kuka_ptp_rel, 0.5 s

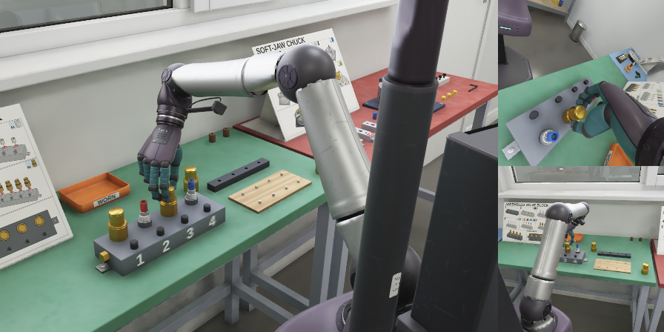R joints -5 40 11 66 25 93 -121, 525 181 97, 1 0 -100, -67 74 -1, 32, tips 15 23 125, 24 70 125, 7 70 125, -10 41 66, -21 39 60. Torso joints 469. Base. Camera -397 541 644, 77 -47 -44, -51 -86 2

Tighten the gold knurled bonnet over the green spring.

PTP_REL {A1 -0.12, A2 0.45, A3 0.10, A4 -0.69, A5 -0.28, A6 0.73, A7 -0.68}
GRIP(32.1)
